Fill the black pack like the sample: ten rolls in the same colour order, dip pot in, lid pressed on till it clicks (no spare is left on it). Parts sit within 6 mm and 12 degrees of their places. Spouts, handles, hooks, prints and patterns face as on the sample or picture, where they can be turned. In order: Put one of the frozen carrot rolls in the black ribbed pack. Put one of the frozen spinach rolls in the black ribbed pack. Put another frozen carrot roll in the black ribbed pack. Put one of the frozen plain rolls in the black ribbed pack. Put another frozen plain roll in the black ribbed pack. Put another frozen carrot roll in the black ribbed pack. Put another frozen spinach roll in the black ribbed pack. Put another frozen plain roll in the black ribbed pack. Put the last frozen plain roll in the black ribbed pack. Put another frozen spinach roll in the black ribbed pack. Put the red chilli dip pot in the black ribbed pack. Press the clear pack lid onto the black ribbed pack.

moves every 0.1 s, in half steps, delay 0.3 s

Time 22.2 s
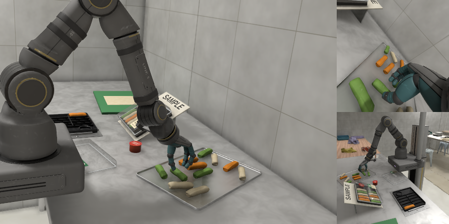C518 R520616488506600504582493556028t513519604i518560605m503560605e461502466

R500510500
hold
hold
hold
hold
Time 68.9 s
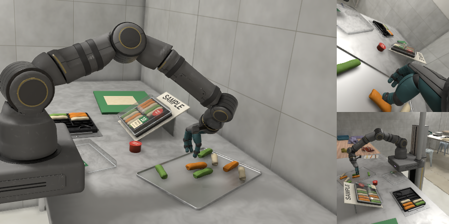C518 R531611505496600506455493589024t511517604i518553605m503553606e477527477

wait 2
Rt501502501i500503501m501502500
R500504500t501501501i500508501m501507500
R500508500i500507500
R500516500
R500522500500498500500
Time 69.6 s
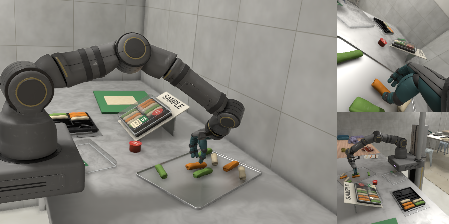C518 R534614504497600506455493589023t512518604i518553605m503554606e481533475

R500526500
R500526498
R500518498
R500510498
hold
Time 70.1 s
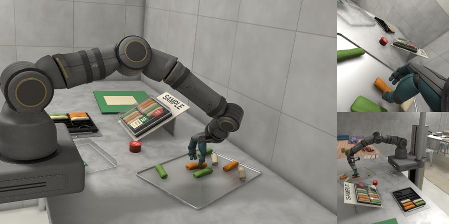C518 R534617504497600506454493589029t512518605i518560605m504560606e482536475

hold
hold
Rt500505500i500498500m500496500
Rt500507500i500495500m500494500
Rt500507500
Rt500506500i500495500m500494500
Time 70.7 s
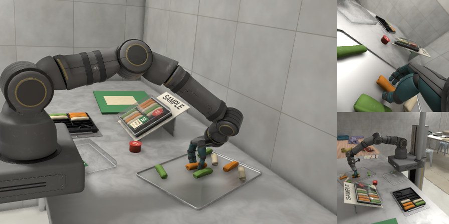C518 R534620504497600506454493589029t512518605i518560605m504560606e482537475

Rt500502499i500495500m500494499
Rt500503499i500499500m500499499
R500496500t501506498i499499499m500499499
R498476502
R490452506t501507498i500498499m500498499
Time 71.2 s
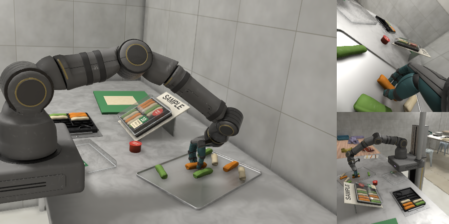C518 R534620504497600506454493589017t512524605i518555606m504554606e482537475

R466432521t500505499
R435424539
R405432556
R385448568
R372468573500502502500
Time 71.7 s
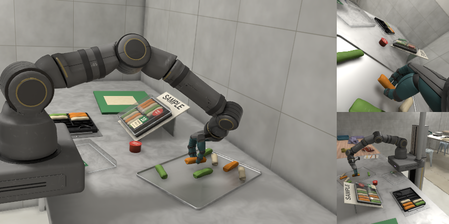C518 R533614505497600506454493589016t513526604i518555605m504554605e480532476

R368482577
R368490577
R368496577
R368498577502502502500
R368498575
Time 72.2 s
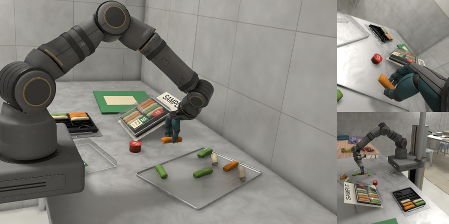C518 R511605518497600506455493589015t513526604i518555605m504554605e464514482

R368498577
R368498577
R368500577500502500500
R368500575
R368498575
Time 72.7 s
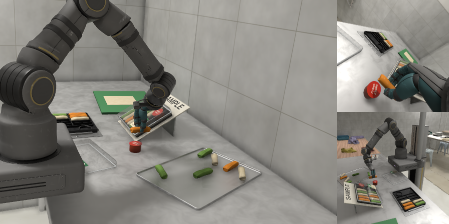C518 R484604533497600507456492589015t513526604i518555605m504554605e450505483

R368498575
R368498577502502502500
R368498577
R370498577e450506519
R370500577502502500500
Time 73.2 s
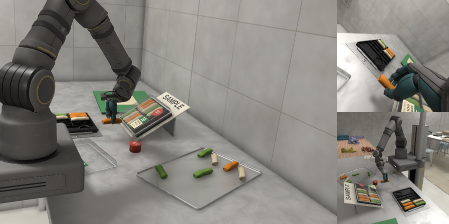C518 R455604550497600507457493590015t513526604i518555605m504554605e437501484

R370502577
R368506575
R372514575
R376526573
R395544562502502502500
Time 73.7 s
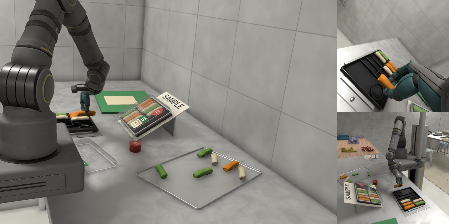C518 R428605566497600507458492590015t513526604i518555605m504554605e428503489

R417556548t499504499i500497499
R449560529
R476552515
R496536504
hold
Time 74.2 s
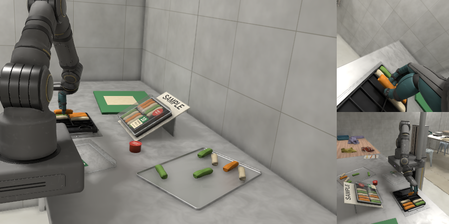C518 R407611578496600508459492591015t513527604i518555605m504554605e422511496

hold
hold
R502500500
hold
hold
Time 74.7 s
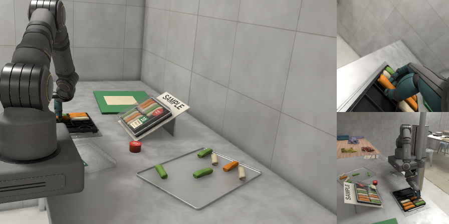C518 R404618580496600508459491591015t512526604i518554604m504553605e420516500

hold
hold
hold
hold
hold
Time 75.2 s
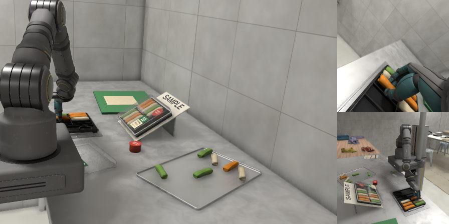C518 R404618580496600508459491591015t512526604i518554604m504553605e420516500

hold
hold
hold
Rt500497500i499499500m499500500
Rt500496500m499499500
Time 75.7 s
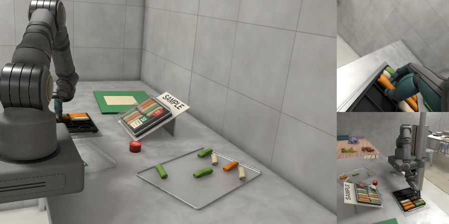C518 R404618580496600508459491591015t512526604i518554604m504553605e420516500

Rt501496500
Rt501496500i500499500
Rt499496500i500499500m501500500
Rt499496500
Rt498496500m501501501
